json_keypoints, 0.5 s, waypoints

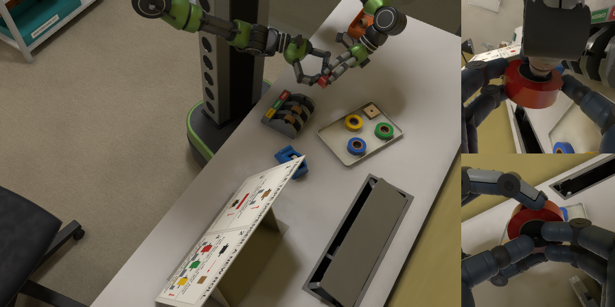R 354 -34 145, 97 7 -25, 1 -97 -24, 7, tips 0 -12 128, 12 11 129, -12 13 130. L 364 -28 144, 2 -97 -24, -26 23 -94, 41, tips 0 28 144, 12 -35 146, -12 -25 146. Base. Camera 888 -790 1127, -42 33 -85, 61 79 0
{"right": {"points": [238.1, -43.1, 174.9, 353.9, -21.1, 148.4, 354.2, -47.3, 141.9], "thumb": [0.0, -12.2, 128.1], "index": [11.5, 11.2, 128.9], "middle": [-11.5, 12.6, 130.5]}, "left": {"points": [362.2, 88.8, 173.0, 356.1, -20.5, 115.0, 372.3, -34.6, 172.4], "thumb": [0.0, 28.3, 144.3], "index": [11.5, -34.9, 146.2], "middle": [-11.5, -25.1, 145.8]}, "base": [0.0, 0.0, 0.000]}

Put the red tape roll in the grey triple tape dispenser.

{"right": {"points": [216.2, -38.0, 180.5, 331.7, 4.3, 158.6, 332.3, -63.2, 141.8], "thumb": [0.0, -32.8, 129.8], "index": [11.5, 35.8, 131.1], "middle": [-11.5, 27.1, 130.5]}, "left": {"points": [372.2, 72.2, 176.8, 349.6, -30.9, 115.0, 354.5, -47.3, 158.3], "thumb": [0.0, 18.5, 142.6], "index": [11.5, -19.9, 143.3], "middle": [-11.5, -24.6, 146.0]}, "base": [-1.0, -0.1, 0.000]}
